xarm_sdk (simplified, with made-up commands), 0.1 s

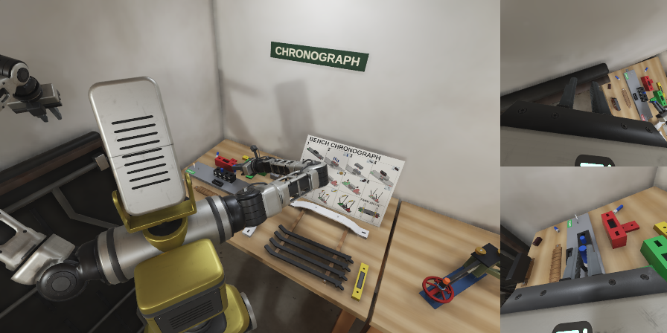R 540 -374 116, 77 50 -41, 49 -86 -12, 13. L 518 236 539, 57 0 -82, 0 -100 0, 26. Base. Camera -395 -17 886, 72 -34 -61, -43 -90 -1
right.set_servo_cartesian([540.0, -373.9, 115.6, -163.5, -64.9, 14.8])
right.set_gripper_position(99)
left.set_servo_cartesian([517.8, 235.5, 538.8, 179.8, -34.9, 0.2])
left.set_gripper_position(203)
base.move(0.0, 0.0, 0.0)

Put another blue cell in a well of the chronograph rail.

right.set_servo_cartesian([547.1, -361.1, 112.1, -174.1, -72.8, 25.5])
right.set_gripper_position(68)
left.set_servo_cartesian([517.8, 235.6, 538.8, 179.8, -35.0, 0.2])
base.move(-0.3, 0.0, 0.0)
